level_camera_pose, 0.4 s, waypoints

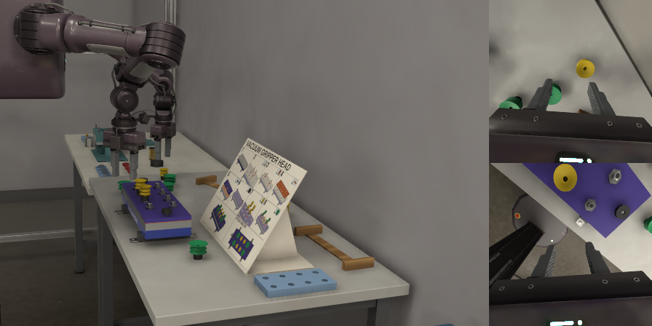R -315 447 1682, 0 100 0, 91 0 -41, 47. L -287 536 2308, 0 100 -1, 42 1 91, 56. Base. Camera 640, 1 23 97, 100 -4 0
R421612671500600500591500459047 L428634827500600499542501591056 B500500500

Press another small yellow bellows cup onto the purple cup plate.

L429637836500600500542500591056
